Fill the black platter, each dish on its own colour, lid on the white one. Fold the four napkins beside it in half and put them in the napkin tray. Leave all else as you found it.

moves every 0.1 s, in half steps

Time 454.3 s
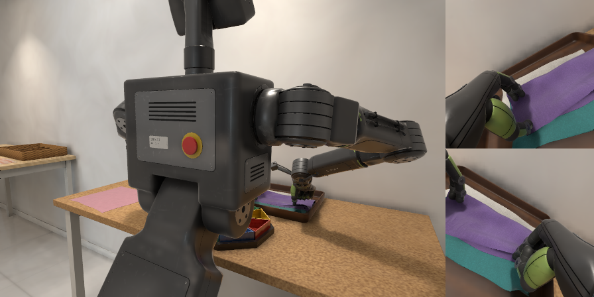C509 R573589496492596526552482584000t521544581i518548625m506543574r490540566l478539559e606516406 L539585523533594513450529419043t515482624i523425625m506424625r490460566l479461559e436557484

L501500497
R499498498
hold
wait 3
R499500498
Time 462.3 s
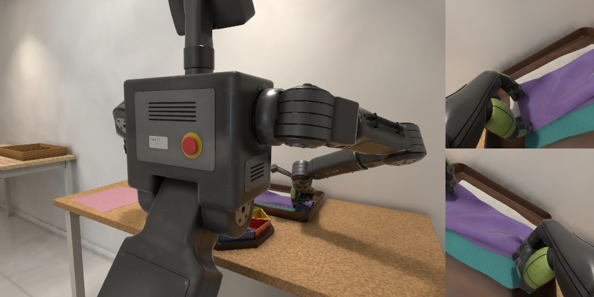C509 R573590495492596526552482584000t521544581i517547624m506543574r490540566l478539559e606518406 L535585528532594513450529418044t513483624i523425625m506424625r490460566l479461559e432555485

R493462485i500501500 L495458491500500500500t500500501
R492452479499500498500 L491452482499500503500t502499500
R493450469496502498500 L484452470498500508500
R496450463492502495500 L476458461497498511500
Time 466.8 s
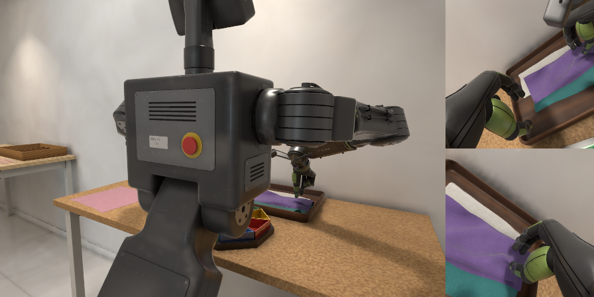C509 R578580504498599510552493585019t515530624i524564625m506564625r490540566l479539559e602508416 L521562507512599509447514416043t515482624i523425625m506424625r490460566l479461559e432547492

R499524503
R499516503
hold
hold
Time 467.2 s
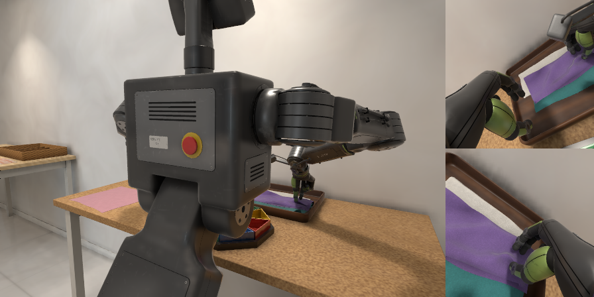C509 R578585505498599510552493585020t515529624i524564625m506564625r490540566l479539559e601511417 L521562506512599509447514416043t515482624i523425625m506424625r490460566l479461559e432547492

R501498497
hold
hold
R501498497
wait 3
R499504498
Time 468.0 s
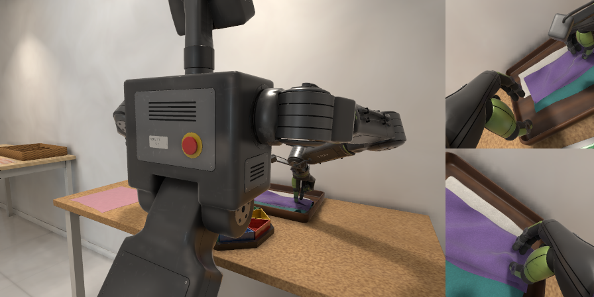C509 R578585505498599510552492585020t515529624i524564625m506564625r490540566l479539559e601511416 L521562506512599509447514416043t515482624i523425625m506424625r490460566l479461559e432547492

R499510498
R499512498498502501500
R499512498
hold
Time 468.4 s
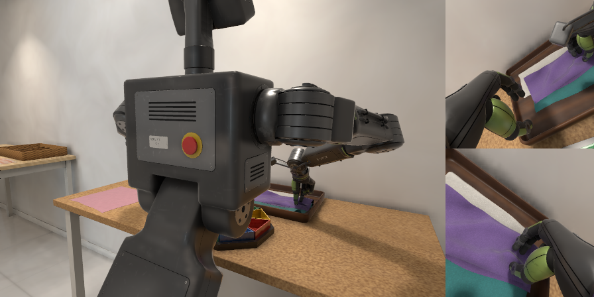C509 R578588505498600509553494584020t515529624i524564625m506564625r490540566l479539559e601512417 L521562507512599509447514416043t515482624i523425625m506424625r490460566l479461559e432547492

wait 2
R501498497
Rt500505500i500496500m500495500
hold
R500498500t500505500i500495500m500494500
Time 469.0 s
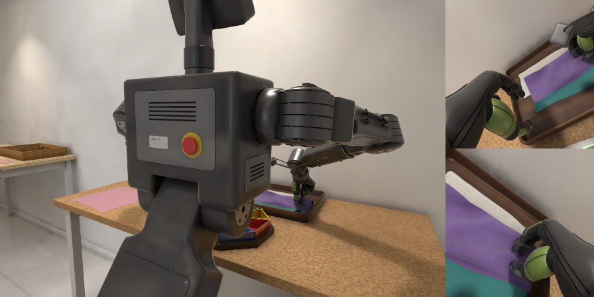C509 R578588504498600509553493584013t515533624i524561625m506561626r490540566l479539559e601513417 L521562506512599509447514416043t515482624i523425625m506424625r490460566l479461559e432547492

Rt500504500i500495500m500494500
R500498500t500504500i500495500m500494500
R500498500t500504500i500495500m500494500
R500498500t500504500i500495500m500494500
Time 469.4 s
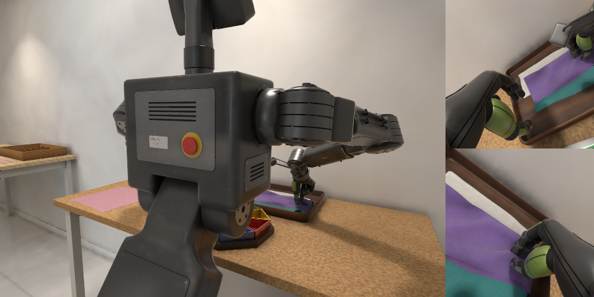C509 R578588505498600509553493584002t515538624i524555625m506554626r490540566l479539559e600513417 L521562506512599509447514416043t515482624i523425625m506424625r490460566l479461559e432547492

Rt500504500i500495500m500494500
Rt500505500i500494500m500494500
Rt500507500i499494499m500495499
Ri499496499m500497498
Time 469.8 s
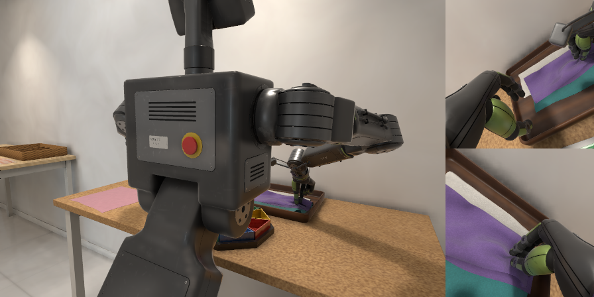C509 R578588505498600509553493584000t515538626i525550626m506550627r490540566l479539559e600513417 L521562506512599509447514416043t515482624i523425625m506424625r490460566l479461559e432547492

Rt502519493i497492497m499490494r500500499l500500499
Rt503532485i495485494m498483490r500500497l501500497
R502498499t505543478i493479490m497478486
Rm497479487r500500497l501501497
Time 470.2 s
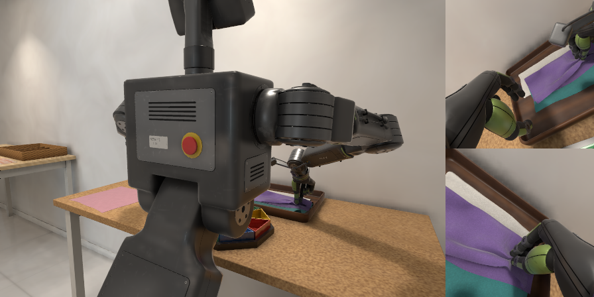C509 R578588505498600509553493584000t514539626i523549625m506550627r490540563l479539557e600513417 L521562507512599509447514416043t515482624i523425625m506424625r490460566l479461559e432547492

Rr500500497
Rl500500498
Rr500500497l500500498
R499496498l500500498
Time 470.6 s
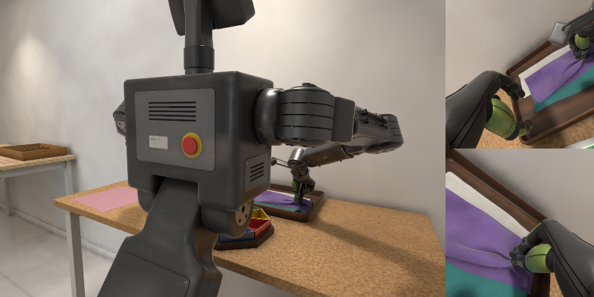C509 R579588505498600509553493584000t514540626i523547625m506550627r490540560l479540554e600513417 L521562506512599509447514416043t515482624i523425625m506424625r490460566l479461559e432547492

R498494497r500501497l500501498
R498488497l500501498
R498484497500498500500r500501498
R496484498r500501499l500501499
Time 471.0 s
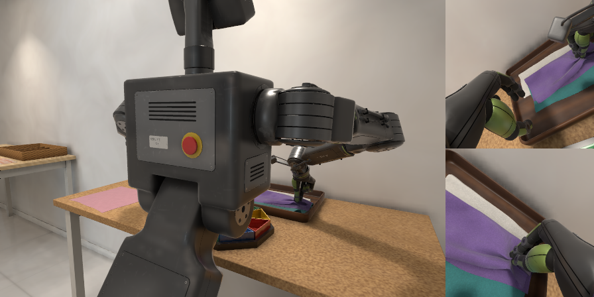C509 R578586505498600509553493585000t514541626i523547625m506550627r490541557l478541552e601511417 L521562507512599509447514416043t515482624i523425625m506424625r490460566l479461559e432547492

R495484496l500501499
R496482498r499501499
R498482497502500499500r499501499
R498486497r500501499
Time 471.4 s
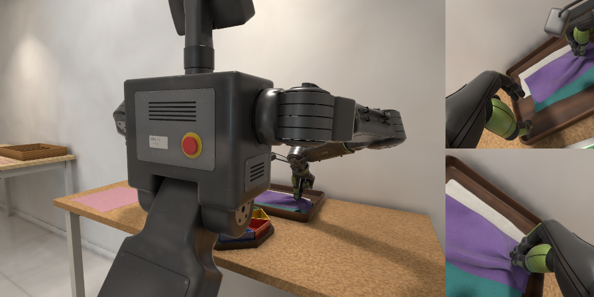C509 R578583505498600510552493585000t514541626i523547625m506550627r490542556l478542551e601510417 L521562507512599509447514416043t515482624i523425625m506424625r490460566l479461559e432547492

R498490497
hold
R499496498
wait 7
R499494498
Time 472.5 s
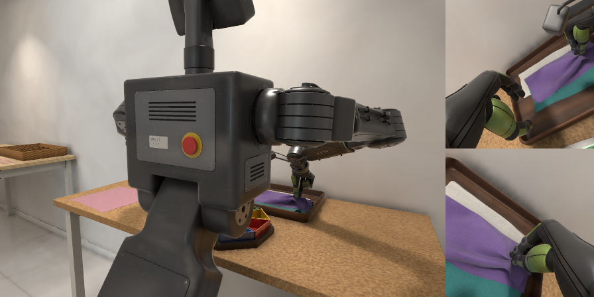C509 R577582505498599510553493585000t514541626i523547625m506550627r490543556l478542551e601509416 L521562506512599509447514416043t515482624i523425625m506424625r490460566l479461559e432547492

R497490499
R496486498
R498484497
R499484498
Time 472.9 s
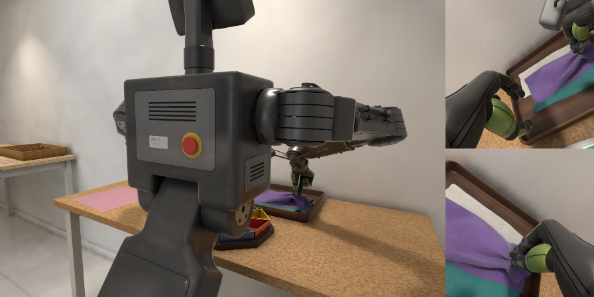C509 R577580505498599510552493585000t514541626i523547625m506550627r490543556l478542551e602508416 L521562506512599509447514416043t515482624i523425625m506424625r490460566l479461559e432547492

R499484498
R496484498
R498484497
R499486498
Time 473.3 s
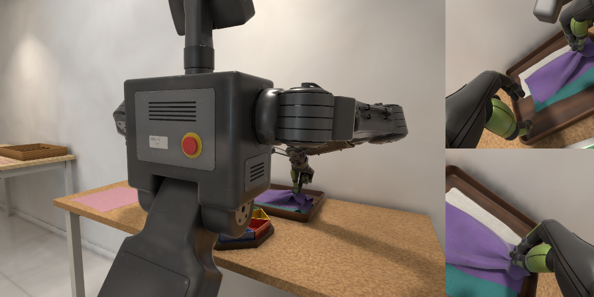C509 R577577505498599510553493585000t514541626i523547625m506550627r490543556l478542551e602506416 L521562507512599509447514416043t515482624i523425625m506424625r490460566l479461559e432547492

R499490498
R499494498
hold
hold
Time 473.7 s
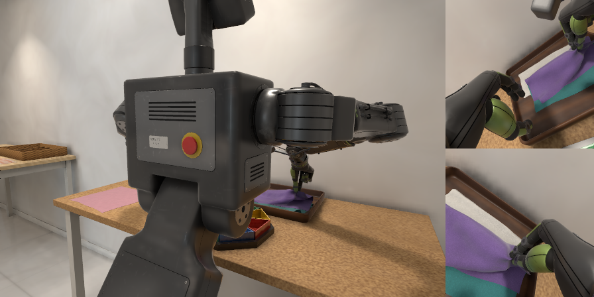C509 R576576505498599510553493585000t514541626i523547625m506550627r490543556l478542551e602506416 L521562507512599509447514416043t515482624i523425625m506424625r490460566l479461559e432547492

hold
hold
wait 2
R499498498497500502500
R499498498493500504500
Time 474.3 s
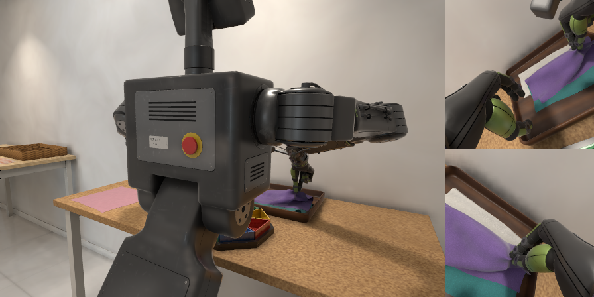C509 R576576505497600508553495585000t514541626i523547625m507550627r490543556l478542551e602506416 L521562506512599509447514416043t515482624i523425625m506424625r490460566l479461559e432547492

R499496498490500506500
R498498497488500507500
R499498498486500508500
R499498498485498509500e491488512
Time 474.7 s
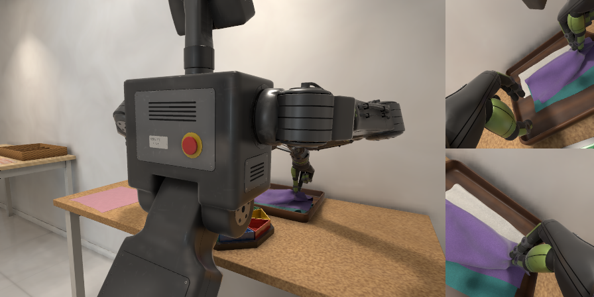C509 R576576504491600499553506585000t514541626i523547625m507550627r490543556l478542551e601504418 L521562506512599509447514416043t515482624i523425625m506424625r490460566l479461559e432547492

R501496497485498509500
R501496497485500509500
R500498496486502508500
R498498497485500507500
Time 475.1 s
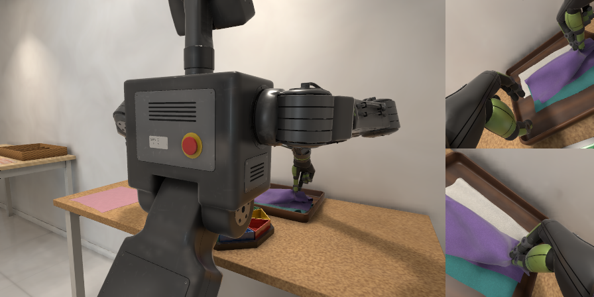C509 R576576504484598488552518584000t514541626i523547625m507551627r490543556l478542551e599503420 L521562507512599509447514416043t515482624i523425625m506424625r490460566l479461559e432547492

R498498497485500509500
R499498498485500509500
R499498498485500509500
R501498497486500508500
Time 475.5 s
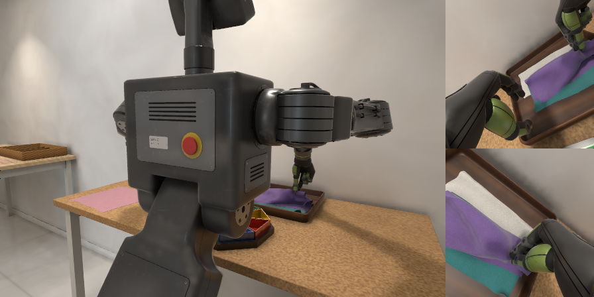C509 R576576503477595477550532581000t514541626i523547625m507551628r490543556l478542551e597503423 L521562507512599509447514416043t515482624i523425625m506424625r490460566l479461559e432547492

R501498497488500507500
R498498497488500507500
R498498497490500506500
R499498498493500504500
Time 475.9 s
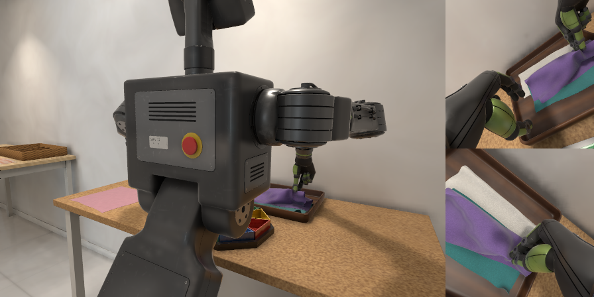C509 R575576503473591470548540578000t514542625i523547625m507551628r490543556l478542551e595505425 L521562507512599509447514416043t515482624i523425625m506424625r490460566l479461559e432547492

hold
Rm497478486
hold
hold
R501494497
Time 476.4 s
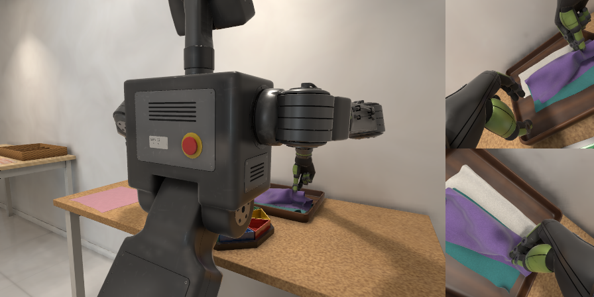C509 R575576503472591469548541578000t514542625i523547625m507551628r490543556l478542551e594505426 L521562506512599509447514416043t515482624i523425625m506424625r490460566l479461559e432547492

R499490498
R497484499
R497482502
R497480502
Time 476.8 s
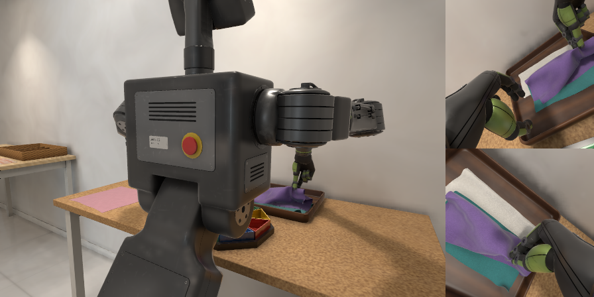C509 R575573503472591469548541578000t514542625i523547625m507551628r490543556l478542551e594504426 L521562507512599509447514416043t515482624i523425625m506424625r490460566l479461559e432547492

R497480502
R496484500
R497490499
hold
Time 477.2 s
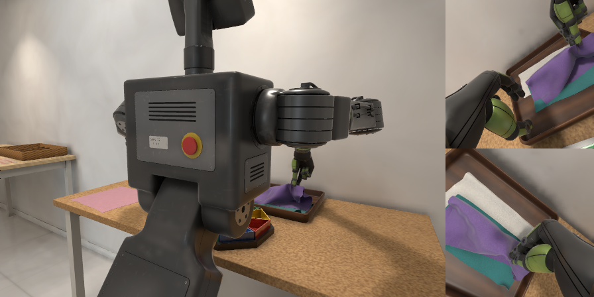C509 R574570504473591469548541578000t514542625i523547625m507551628r490543556l478542551e594502426 L521562507512599509447514416043t515482624i523425625m506424625r490460566l479461559e432547492

hold
hold
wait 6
L506502506t500498500i500503500m500502500
L514506515499500498500t500495500i500505500m500505500
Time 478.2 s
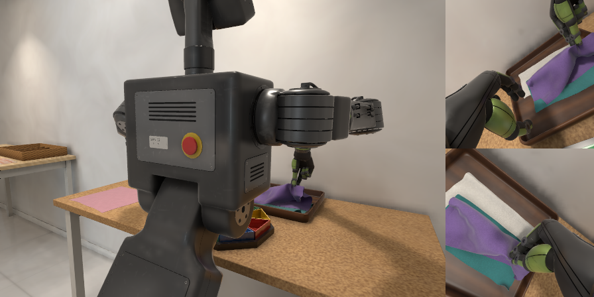C509 R574570504473591469548541578000t514542625i523547625m507551628r490543556l478542551e594502426 L521562507512599508447514416042t515482624i523425625m506425625r490460566l479461559e432547492

L521508522498500497500i500505500
L525510529498500497500t500495500i500504500m500505500
L527514533498500497500m500501500
L531516535495500496500t501488498i500506499m500505499r500500498l500500499
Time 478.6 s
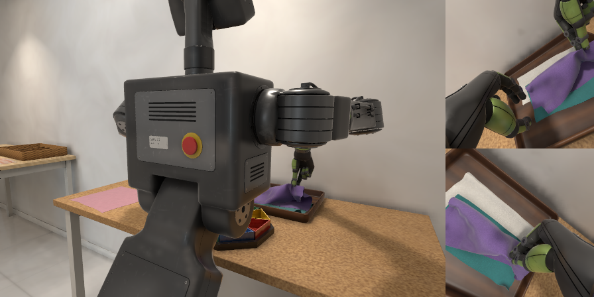C509 R574570504473591469548541578000t514542625i523547625m507551628r490543556l478542551e594502426 L526565513514599507448513416031t515476624i523431625m506430625r490460566l479461559e435548492

L531516535495500496500t500496499i500502499m500502499r499500500l501500500
L531514535497500495500t501491498i500505499m500506499r500500498l500499498
L529514536t500505501i500497501m500499501r500500501l500500501
L530514538498500497500
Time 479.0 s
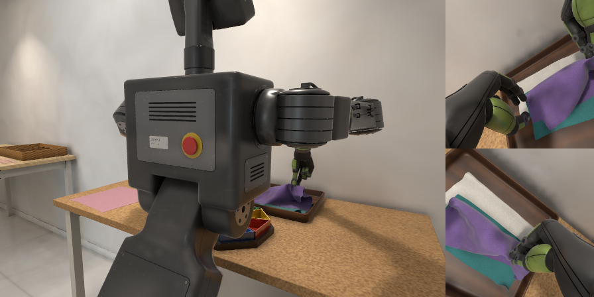C509 R574570504473591469548541578000t514542625i523547625m507551628r490543556l478542551e594502426 L533569521517599503448512416019t516469623i523435625m506434624r490460565l479461558e439548492

L529516536497502495500
L530518533497502495500e524494504
L527524533498500497500
L524528527498500497500
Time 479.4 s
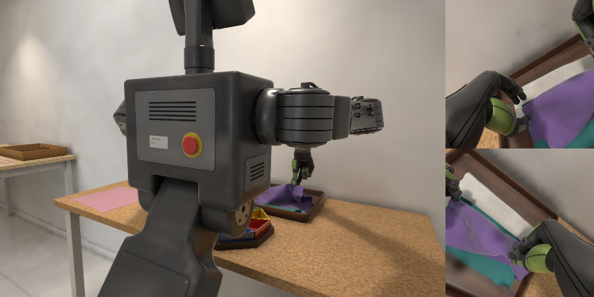C509 R574570504473591469548541578000t514542625i523547625m507551628r490543556l478542551e594502426 L539573528519598501447511416028t515474624i523432626m506432625r490460566l479461560e444547493

L517534520
L510532513
L504526507
L502518503
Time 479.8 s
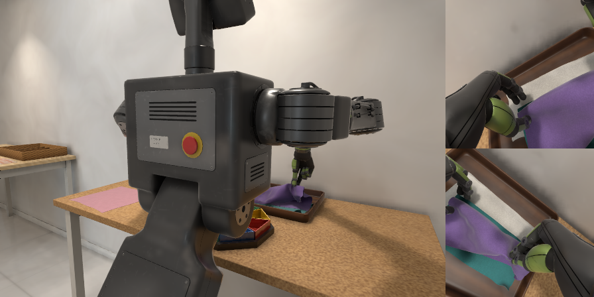C509 R574570504473591469548541578000t514542625i523547625m507551628r490543556l478542551e594502426 L543581533520598499447510416028t515474624i523432626m506432625r490460566l479461560e447549491

L501510502
hold
hold
hold
L499504498
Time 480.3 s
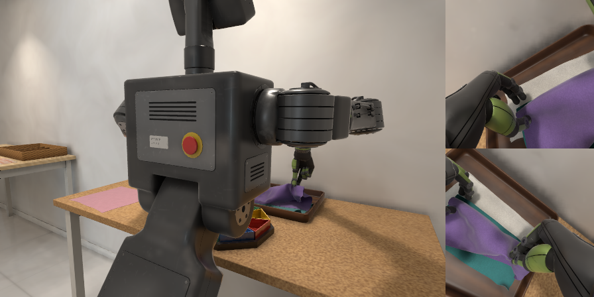C509 R574570504472591469548541578000t514542625i523547625m507551628r490543556l478542551e594502426 L543582533520598500447511416028t515474624i523432626m506432625r490460566l479461560e447550491

L499510498
L499514498
L502512499
L501506497
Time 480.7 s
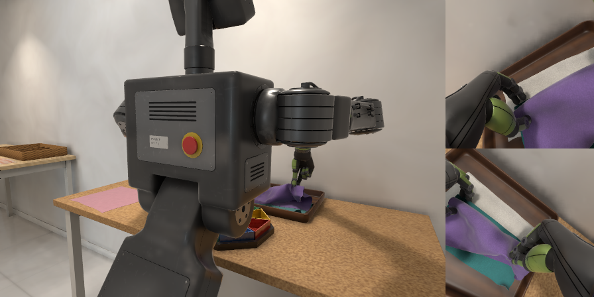C509 R574570504472591469548541578000t514542625i523547625m507551628r490543556l478542551e594502426 L543585534520598500447511416028t515474624i523432626m506432625r490460566l479461560e447551490

hold
hold
hold
Lt500495500i500506500m500505500
hold
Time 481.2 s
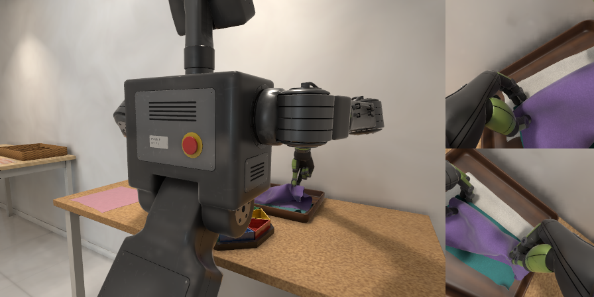C509 R574570504472591469548541578000t514542625i523547625m507551628r490543556l478542551e594502426 L543585534520598500447511416023t515472624i524435626m506434626r490460566l479461560e447551490

Lt500495500i500506500m500505500
Lt500496500i500506500m500505500
Lt500496500i500506500m500505500
Lt500496500i500507500m500506500
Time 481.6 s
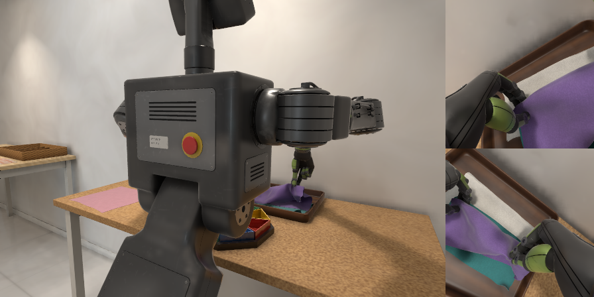C509 R574570504472591469548541578000t514542625i523547625m507551628r490543556l478542551e594502426 L543585534520598500447511416011t516467624i524442626m506441626r490460566l479461560e447551490

Lt499496500i500507500m500506500
Lt499496500i500507500m500506500
Lt500495500i500508499m500506500
Lt500494500i500507498m500507499
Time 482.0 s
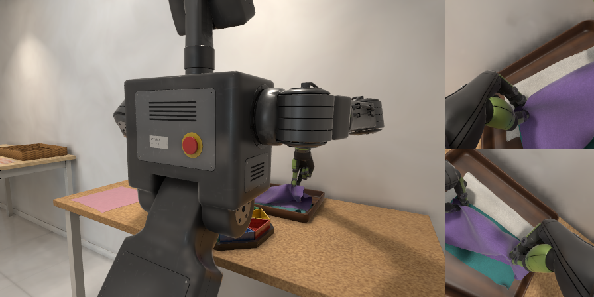C509 R574570504472591469548541578000t514542625i523547625m507551628r490543556l478542551e594502426 L543585534520598500447511416001t515464625i524450626m506447626r490460566l479461560e447551490

Lt500493499m500507499
Lt500495499m500504499
Lt502482494i497507497m499509495r500500499l500500499
Lt504469487i495513494m498515491r500500497l501500497
Lt505460479i493518491m497520487
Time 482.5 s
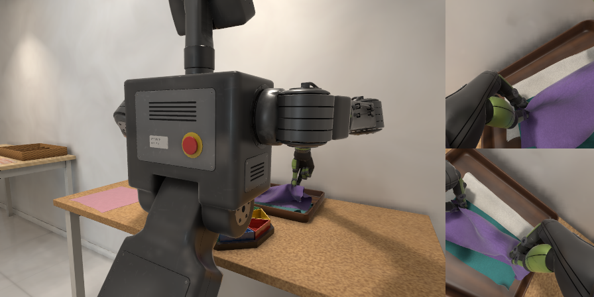C509 R574570504472591469548541578000t514542625i523547625m507551628r490543556l478542551e594502426 L543585534520598500447511416000t514464625i523452625m506450626r490460565l479461559e447551490

Lt506460479r500500497l501499497
Lr500500497l501500497
Lm498518489r500500497l500500498
Lr500500497l500500498
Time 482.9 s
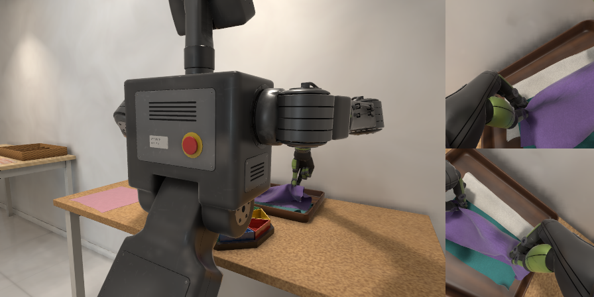C509 R574570504472591469548541578000t514542625i523547625m507551628r490543556l478542551e594502426 L543585534520598500447511416000t514463625i524452625m506451626r490460560l479461555e447551490

Lr500500497l500500498
Ll500499498
Lr500499498l500499498
hold
Ll500499499
Lr499499499
Ll500499499
Lr499499499
